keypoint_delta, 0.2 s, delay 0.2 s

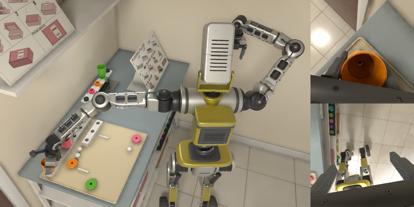R 441 835 1241, 0 100 0, 100 0 3, 110. L -529 1184 735, -37 93 -8, -22 -1 98, 59. Base. Camera 1250, 1 70 72, 100 -2 0

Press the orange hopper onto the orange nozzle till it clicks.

R500500500 L501494500502500489497500512
